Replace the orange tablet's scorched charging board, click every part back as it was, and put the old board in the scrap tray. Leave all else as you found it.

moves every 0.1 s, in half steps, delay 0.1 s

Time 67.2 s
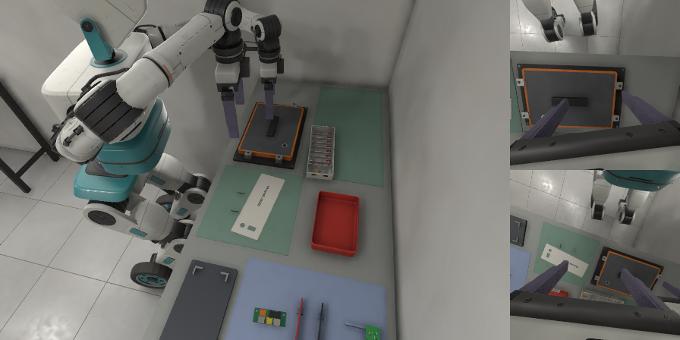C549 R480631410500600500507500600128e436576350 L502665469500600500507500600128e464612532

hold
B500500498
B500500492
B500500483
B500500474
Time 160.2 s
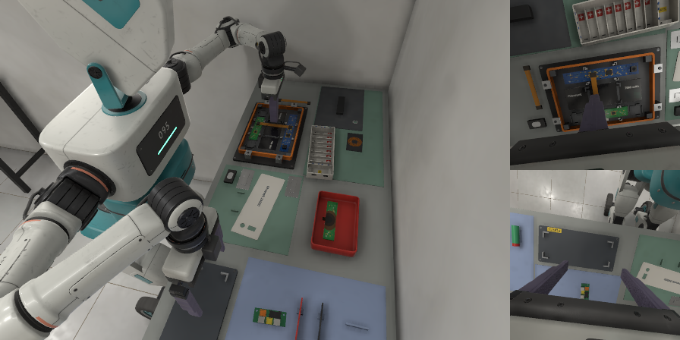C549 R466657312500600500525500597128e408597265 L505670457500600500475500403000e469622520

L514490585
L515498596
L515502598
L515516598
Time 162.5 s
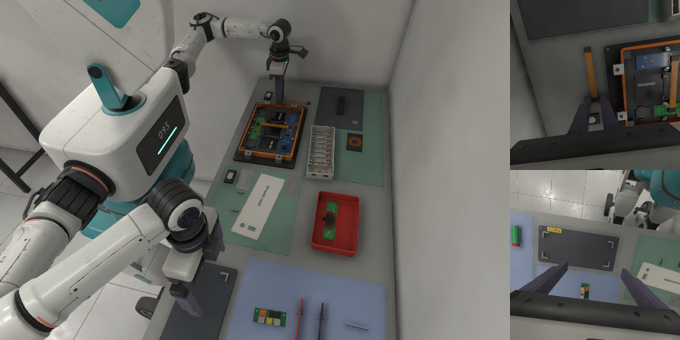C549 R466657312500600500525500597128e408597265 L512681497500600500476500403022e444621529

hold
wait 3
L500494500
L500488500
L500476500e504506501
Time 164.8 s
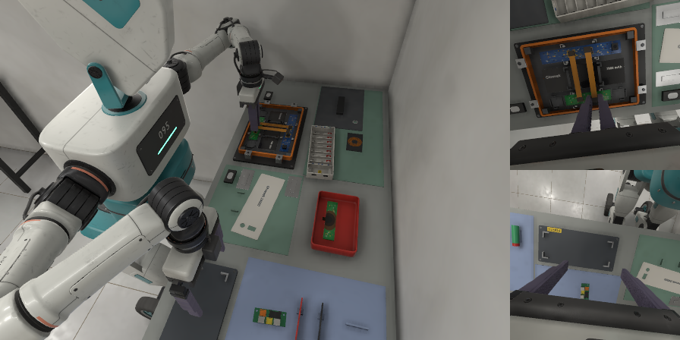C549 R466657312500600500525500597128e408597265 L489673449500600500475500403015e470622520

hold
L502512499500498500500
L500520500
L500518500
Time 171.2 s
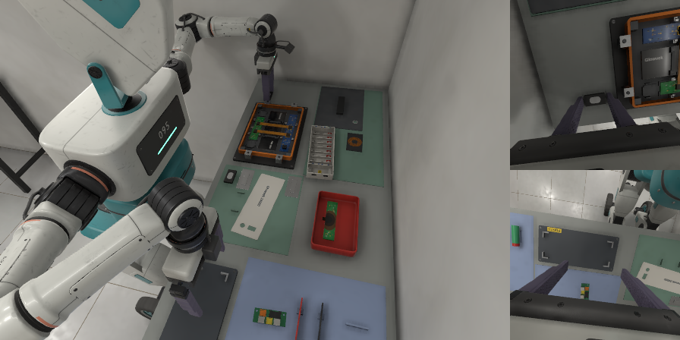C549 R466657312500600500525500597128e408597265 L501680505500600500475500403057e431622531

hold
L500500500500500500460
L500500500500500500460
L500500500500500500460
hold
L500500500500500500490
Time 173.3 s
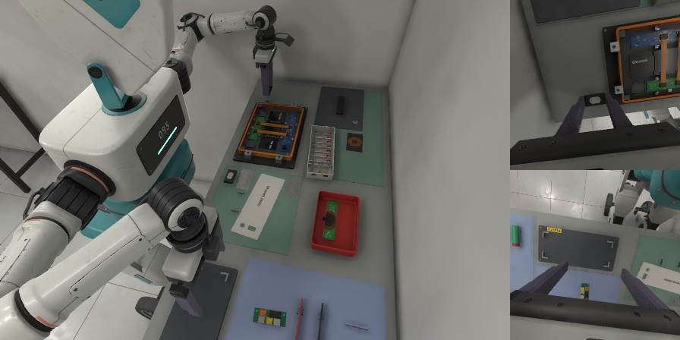C549 R466657312500600500525500597128e408597265 L500670500500600500475500403049e434622531

L479494398
L480516400
L484530421
L489532445
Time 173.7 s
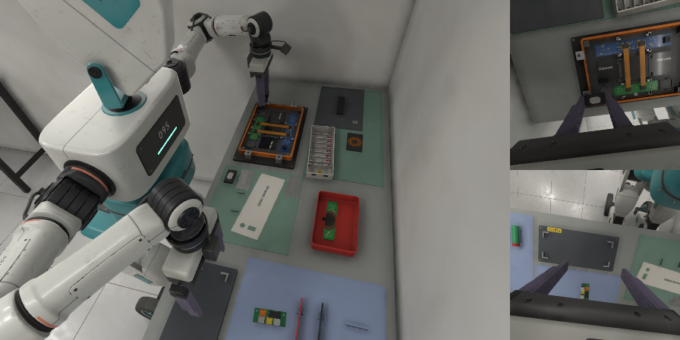C549 R466657312500600500525500597128e408597265 L496668479500600501475501403049e445621529

L494520471
L498508492
hold
hold
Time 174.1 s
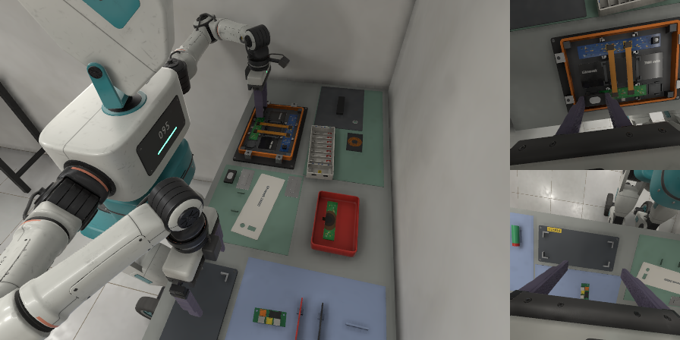C549 R466657312500600500525500597128e408597265 L494673471500600500475500403049e448621529

L502508499
L502516499
L500516500
L498514501
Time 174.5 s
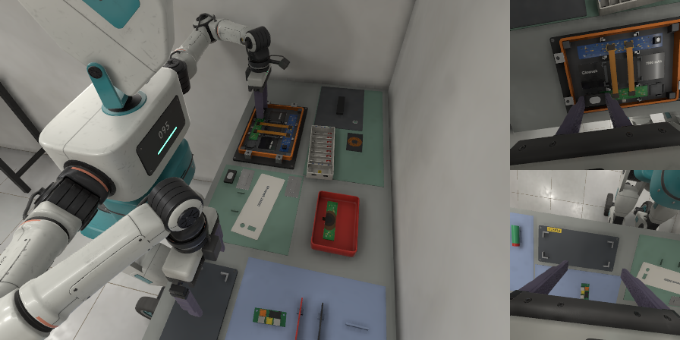C549 R466657312500600500525500597128e408597265 L495675471500600500475500403049e448621529

L500520500
L500530500
L501530502
L501530502
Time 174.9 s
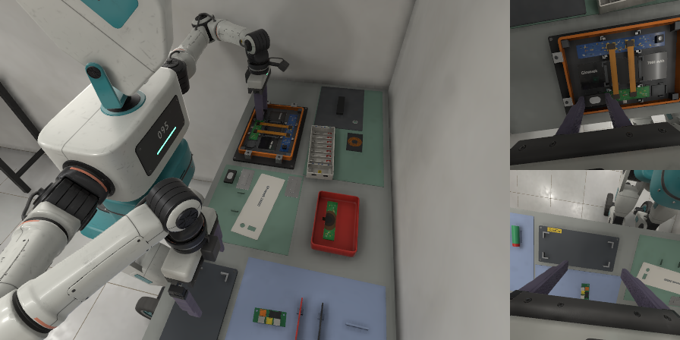C549 R466657312500600500525500597128e408597265 L494676471501600500475500403049e447621529

hold
hold
L501514502
L501502502
L500498500
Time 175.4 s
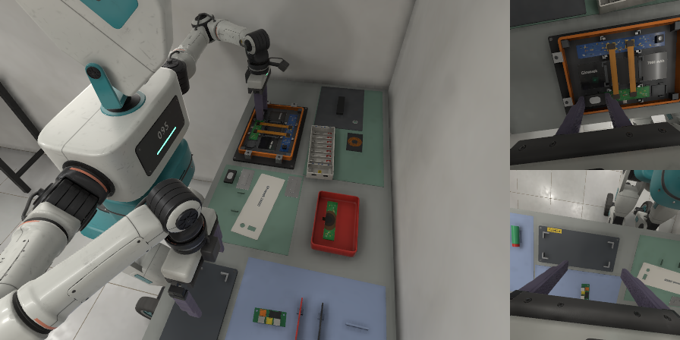C549 R466657312500600500525500597128e408597265 L494676471500600500475500403049e447621529

hold
hold
hold
L501500502
L501500502501500502510
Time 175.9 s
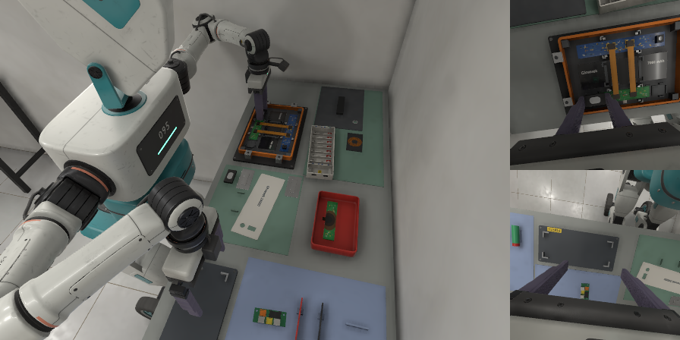C549 R466657312500600500525500597128e408597265 L494676471500600500475500403049e447621529

L501500502501500502506
hold
hold
hold
hold
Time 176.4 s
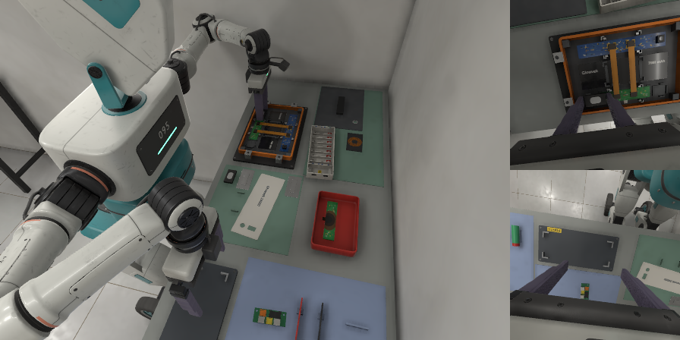C549 R466657312500600500525500597128e408597265 L495676472500600500475500403055e447621529

L499498498
L499484498
L499468496500500500503
L493460483
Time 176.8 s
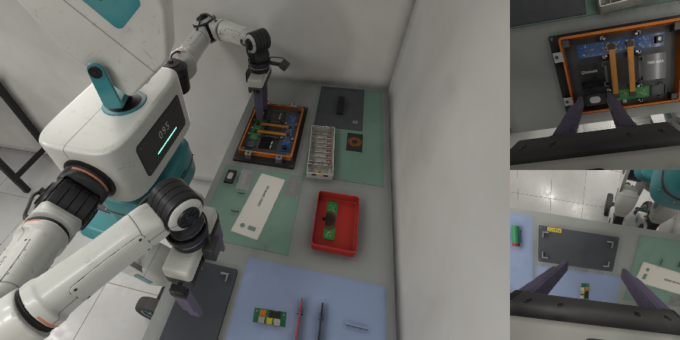C549 R466657312500600500525500597128e408597265 L494675471500600500475500403055e448621529

L487462462
L478474438
L471488419
L468494409e582490460
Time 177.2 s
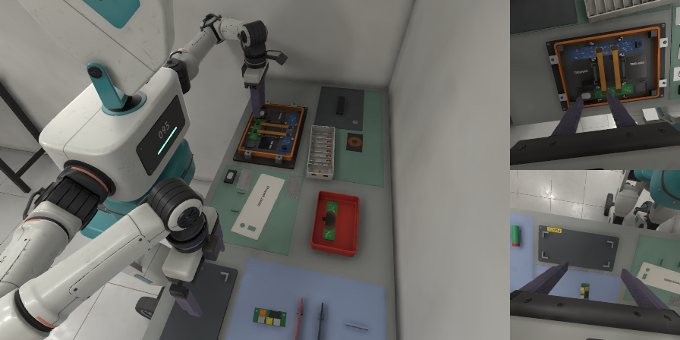C549 R466657312500600500525500597128e408597265 L492667463500600500475500403058e457621526

L468496407
L468496407
L468500407
L468500407
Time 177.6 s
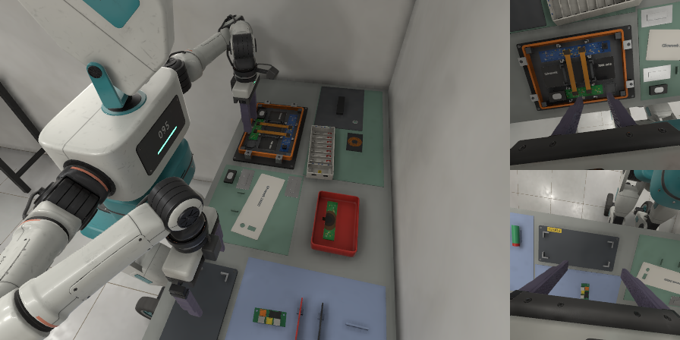C549 R466657312500600500525500597128e408597265 L484666443500600501475501403058e478619514

L468502407
L468502407e570478403
L468506409
L468516409
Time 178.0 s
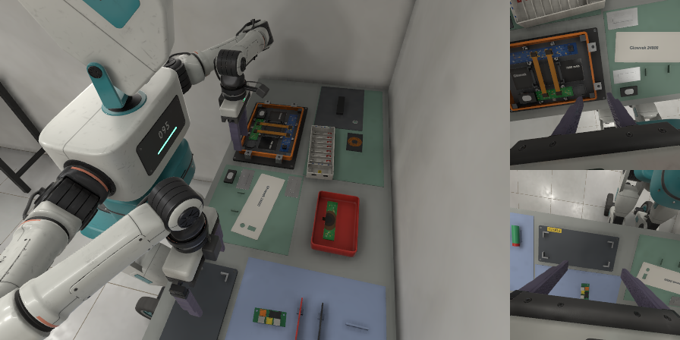C549 R466657312500600500525500597128e408597265 L477666423500600501475501403058e496615493

L469530411
L475540428
L482540451
L492526477
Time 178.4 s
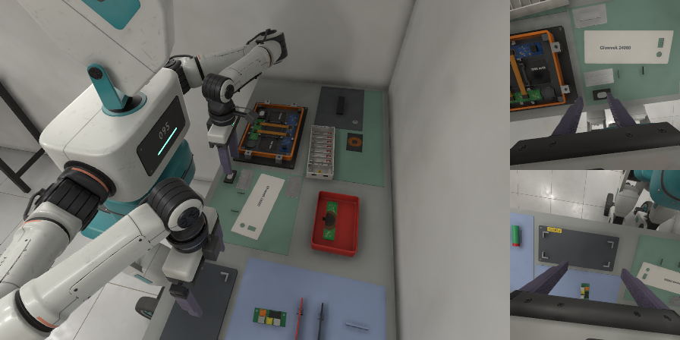C549 R466657312500600500525500597128e408597265 L471672404500600501475501403058e505614470

hold
hold
L500500500498500501500
L500502500
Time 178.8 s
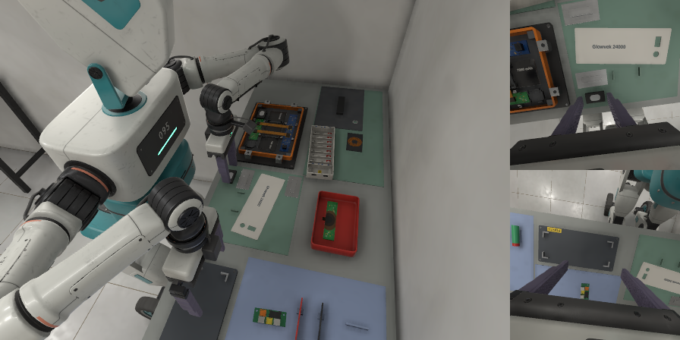C549 R466657312500600500525500597128e408597265 L470675401500600501475501403058e506615466

L500510500
L500518500500498500500
L500520500
L500516500
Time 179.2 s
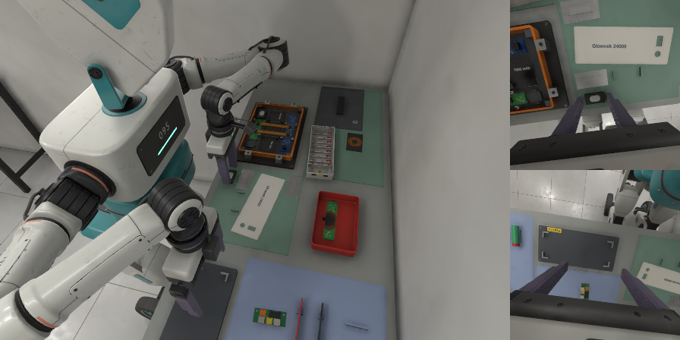C549 R466657312500600500525500597128e408597265 L470677401500600500476500403058e506617467

hold
hold
L500500500500500500460
L500500500500500500460
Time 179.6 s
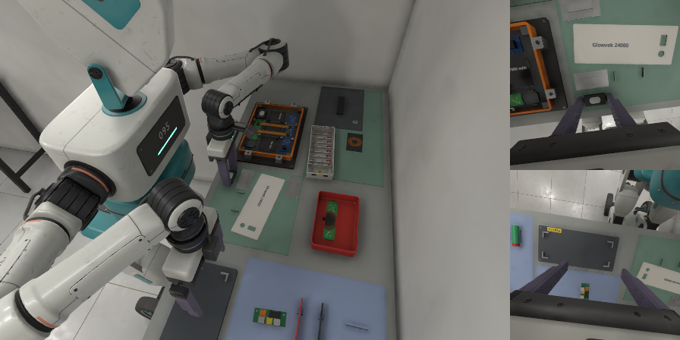C549 R466657312500600500525500597128e408597265 L470679401500600500476500403058e506618467

L500500500500500500460
L500500500500500500460
L500500500500500500490
L500500500500500500490
L500500500500500500490
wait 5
L500494500
L500488500
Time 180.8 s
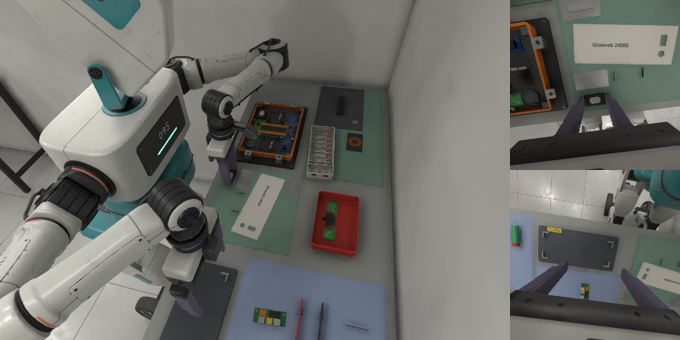C549 R466657312500600500525500597128e408597265 L470679401500600500476500403049e506618467

L502478499
L503470503
L507462517
L514456534
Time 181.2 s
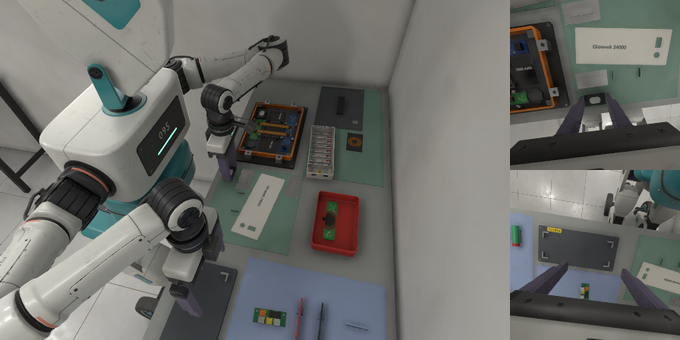C549 R466657312500600500525500597128e408597265 L470675402500600500476500403049e506616467

L524460556
L533472574
L537486581
L536498581
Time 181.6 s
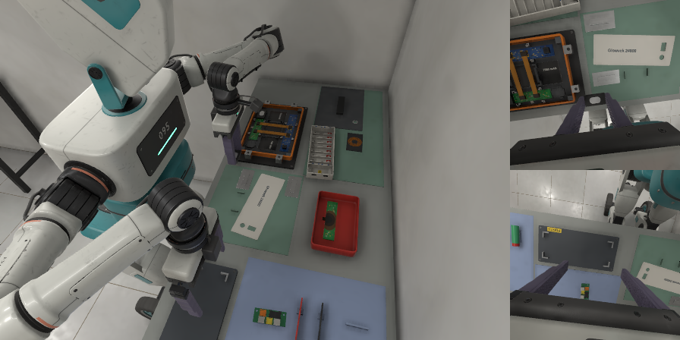C549 R466657312500600500525500597128e408597265 L475666413500600499476499403049e501614482

L536512581e442518595
L537524579
L528530563
L518532543501502498500
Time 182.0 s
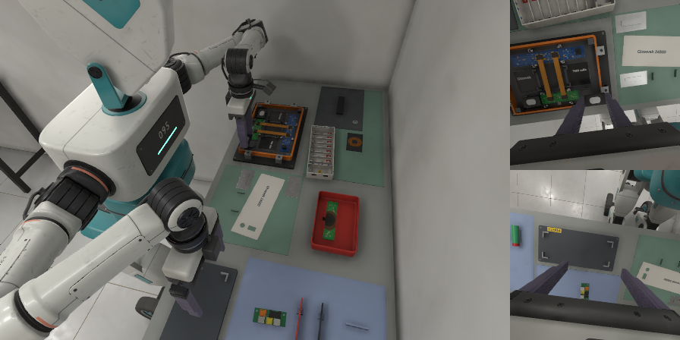C549 R466657312500600500525500597128e408597265 L483669431499600499476499403049e488618504

L510520520
L504506505
hold
L500500500
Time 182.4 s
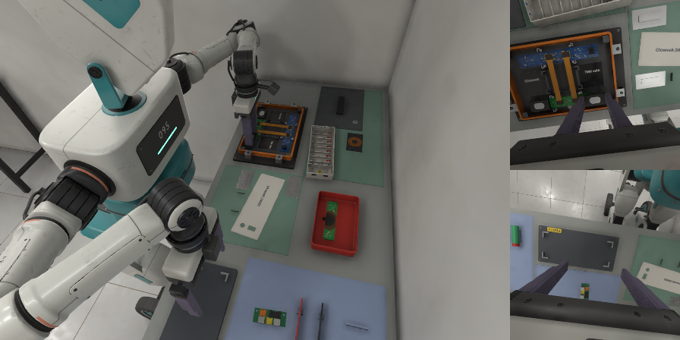C549 R466657312500600500525500597128e408597265 L486673437500600500475500403049e483621510

hold
L500508500
L499514498
L500516500
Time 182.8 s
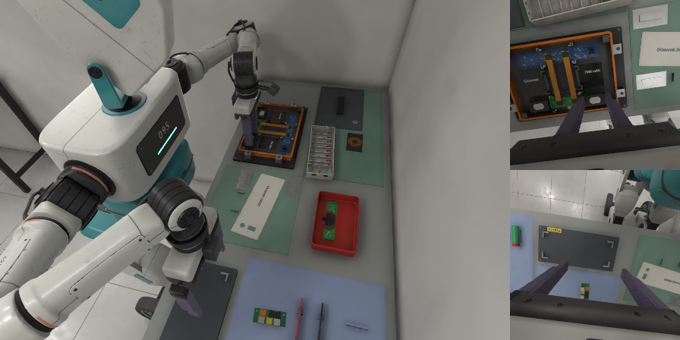C549 R466657312500600500525500597128e408597265 L486674437500600500475500403049e483621510

L500514500
L500520500
L500528500
L500530500
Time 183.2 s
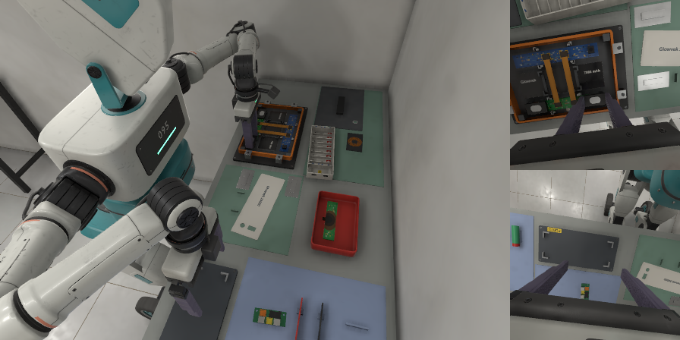C549 R466657312500600500525500597128e408597265 L486676437501600500475500403049e482622511

hold
hold
hold
L500514500
L500502500
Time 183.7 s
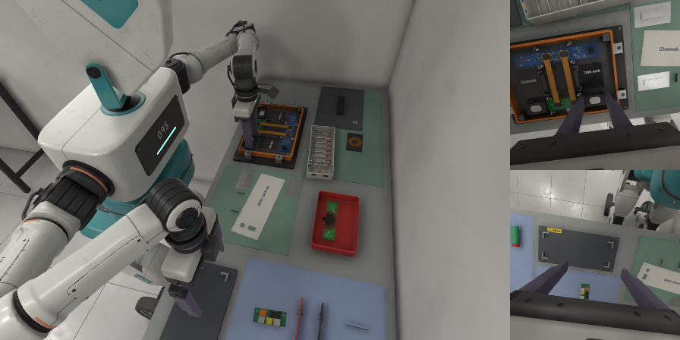C549 R466657312500600500525500597128e408597265 L486676437501600500475500403049e482622511

L500498500
hold
hold
hold
L500500500
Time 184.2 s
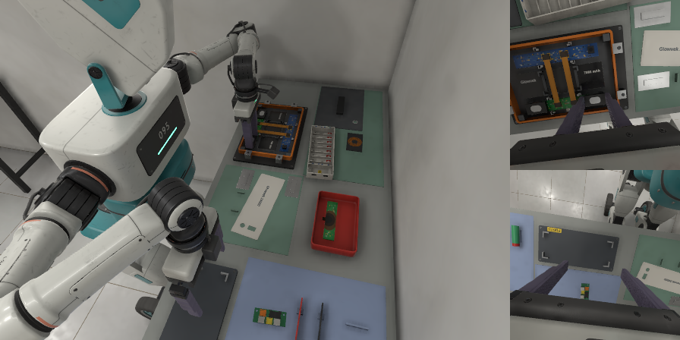C549 R466657312500600500525500597128e408597265 L486676437501600500475500403049e482622510

L500500500501498502510
L500500500501498502506
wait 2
L500498500501500502500
L498484501
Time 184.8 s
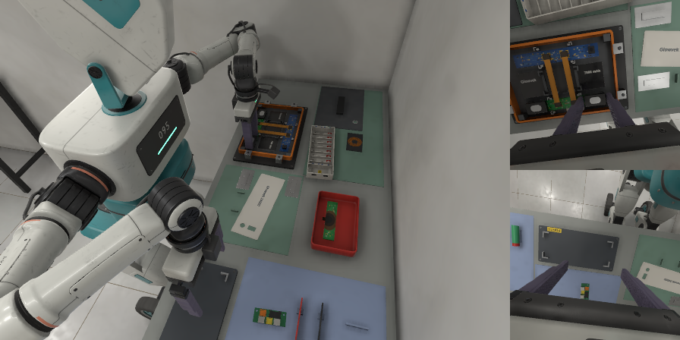C549 R466657312500600500525500597128e408597265 L486676437501600500476500403055e483622510

L500468500500502500503
L506460498500516500500
L512462499501530502500
L525476501500536500500
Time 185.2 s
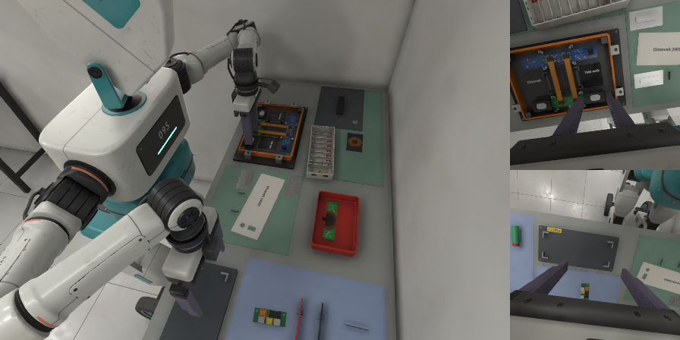C549 R466657312500600500525500597128e408597265 L486670436500600500470500405055e483620509

L539490499500538500500
L554494499500538500500e507498494
L566496498500536500500
L580496498500536500500
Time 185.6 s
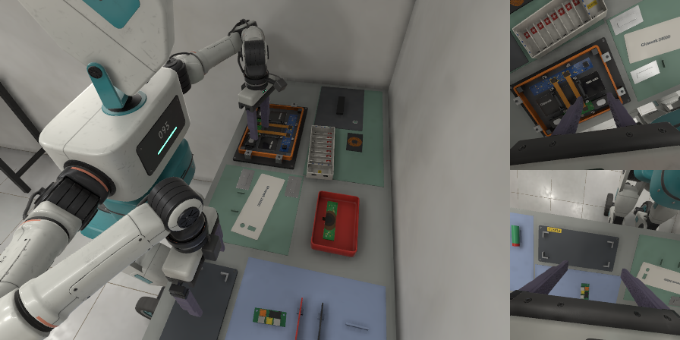C549 R466657312500600500525500597128e408597265 L495666436500600500445500417058e485620508

L593498497499538498500
L599498497499538498500
L605498497499536498500e525494470
L607500497499536498500e526484466
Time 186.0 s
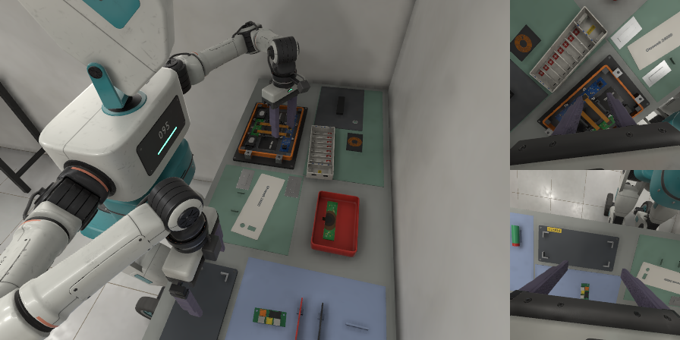C549 R466657312500600500525500597128e408597265 L514665436499600500423499436058e490621503

L607500497501538496500e526482461
L607500497501538496500
L609500496499536498500
L605504497499536498500
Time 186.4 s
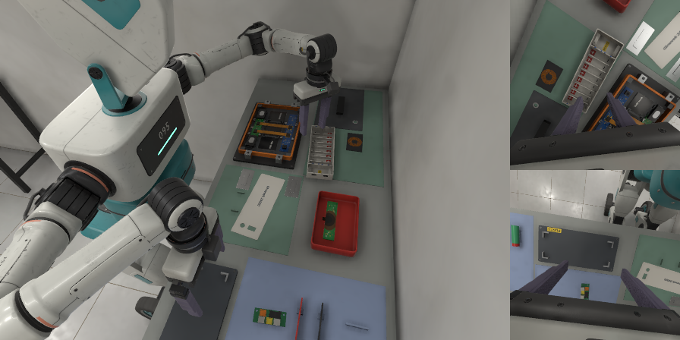C549 R466657312500600500525500597128e408597265 L538665435499600500408499460058e496618494

L597504497499538496500
L586504496501538496500
L574506498501538496500
L560516498501536496500
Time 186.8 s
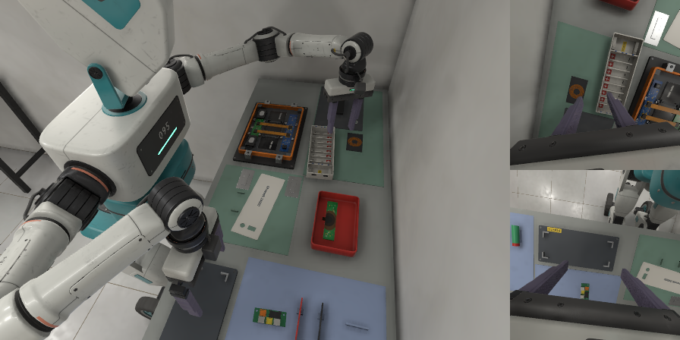C549 R466657312500600500525500597128e408597265 L559666434498600500401498487058e503617480

L547528497499536496500
L532538497499538498500
L518538499499536498500
L508524500501522498500
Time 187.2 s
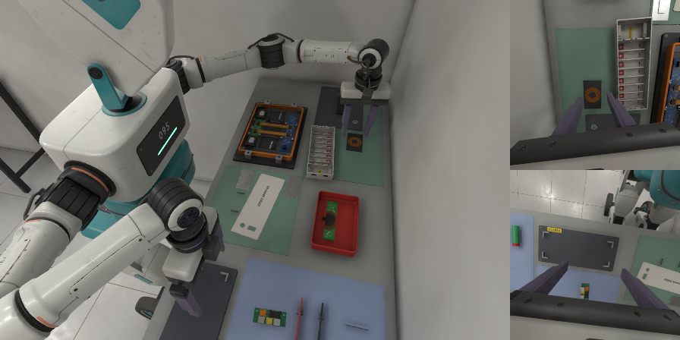C549 R466657312500600500525500597128e408597265 L569672434499600500401499515058e505618471

L504508501
hold
L500500500
L500502500
L500512500
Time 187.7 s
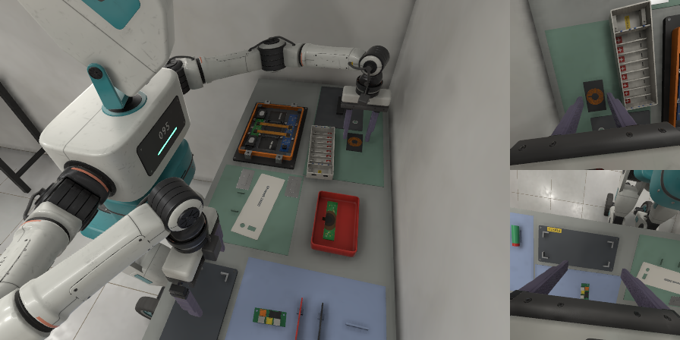C549 R466657312500600500525500597128e408597265 L570675434500600500403500525058e506619470

L500524500
L500524500
L500516500
hold
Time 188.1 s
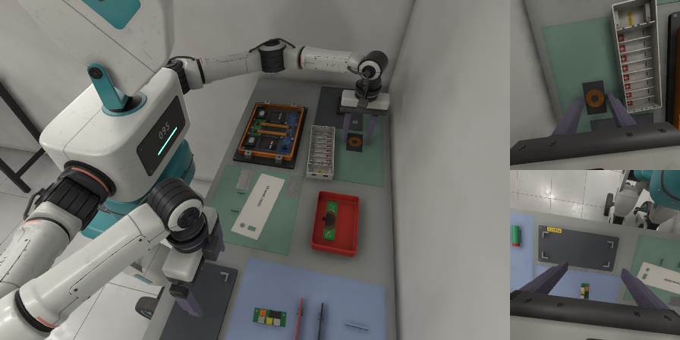C549 R466657312500600500525500597128e408597265 L570679434500600500403500525058e506621471

L500502500
L500500500500500500460
L500500500500500500460
L499500498500500500460
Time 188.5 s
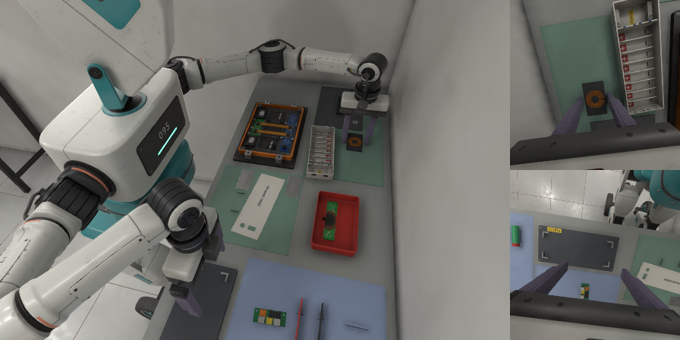C549 R466657312500600500525500597128e408597265 L570680434500600500403500525057e506622471

L499500498500500500460
L500500500500500500490
L500500500500500500490
L500500500500500500490
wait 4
L500494500
L500486500
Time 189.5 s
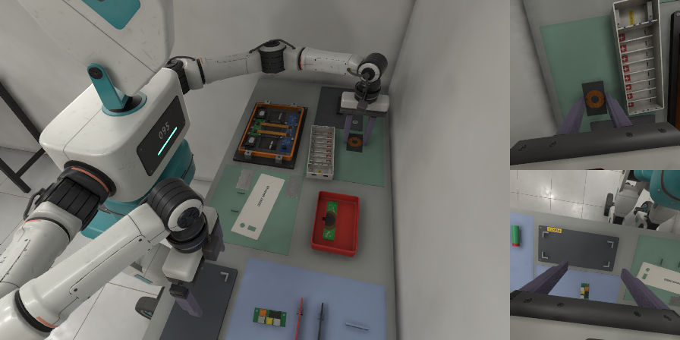C549 R466657312500600500525500597128e408597265 L570680434500600500403500525049e506622471

L500478500
L496470501
L481460505
L459454510
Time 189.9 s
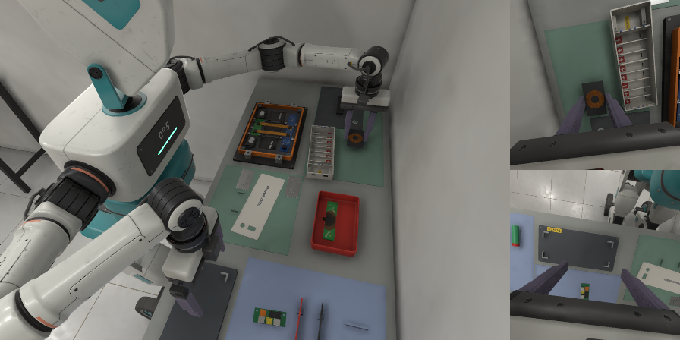C549 R466657312500600500525500597128e408597265 L569674434500600500403500525049e506619471

L430460518
L407470524499500502500
L399482526
L397492525
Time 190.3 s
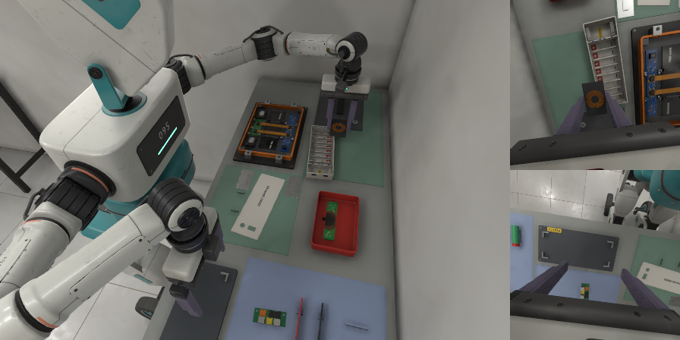C549 R466657312500600500525500597128e408597265 L553666438501600500403501525049e500618486

L395498526
L397500525
L397504525
L397506525e449502556
